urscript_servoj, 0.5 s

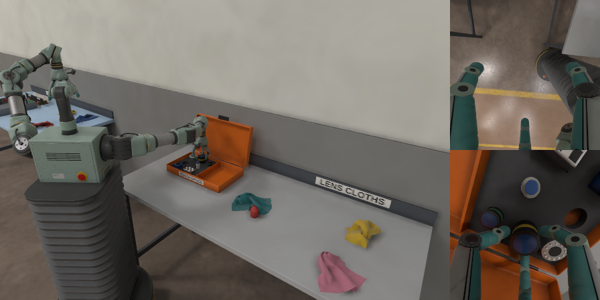R joints 82 51 -88 48 -122 100 91, 567 -533 67, 0 0 -100, 59 81 0, 57, tips 0 -37 146, 31 18 147, -32 18 147. L joints 142 29 -117 66 -104 140 -112, 493 251 494, 0 0 -100, 0 -100 0, 142, tips 0 82 147, 71 -41 147, -71 -41 147. Torso joints 368. Base. Camera -1206 -702 966, 90 1 -43, 1 -100 1
servoj([1.4296, 0.8976, -1.5293, 0.8307, -2.1299, 1.7535, 1.5941]) # right
rq_move(152) # right
set_thumb([0.000, -0.037, 0.146]) # right
set_index([0.031, 0.018, 0.147]) # right
set_middle([-0.032, 0.018, 0.147]) # right
servoj([2.4700, 0.5060, -2.0498, 1.1456, -1.8231, 2.4461, -1.9476]) # left
rq_move(0) # left
set_thumb([0.000, 0.082, 0.147]) # left
set_index([0.071, -0.041, 0.147]) # left
set_middle([-0.071, -0.041, 0.147]) # left
set_torso([0.368])
set_base([0.000, 0.000, 0.0000])

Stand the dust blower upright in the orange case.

servoj([1.5677, 0.9916, -1.5743, 0.9668, -2.1747, 1.8953, 1.5976]) # right
set_index([0.032, 0.018, 0.147]) # right
set_middle([-0.032, 0.019, 0.147]) # right
servoj([2.4704, 0.5061, -2.0493, 1.1467, -1.8231, 2.4462, -1.9466]) # left
set_base([0.000, 0.000, -0.0002])
